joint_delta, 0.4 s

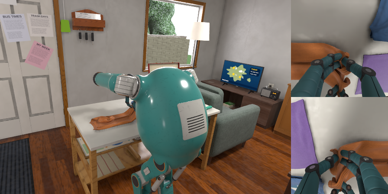R joints 88 38 -69 122 70 -100 9, 365 -42 79, 6 -6 -100, 0 100 -6, 1, tips 0 -10 145, 12 10 146, -12 7 147. L joints 103 30 -80 84 -92 80 -14, 480 -40 76, -6 -5 -100, -1 -100 5, 0, tips 0 13 144, 12 -2 145, -12 -3 146. Torso joints 407. Base. Camera -745 685 684, 77 -54 -34, -56 -83 6

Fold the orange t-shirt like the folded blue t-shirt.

R587465468467568503537499t500523488i500484493m500479489 L503559524553525506492500t500478488i500516491m500518490 B500500500
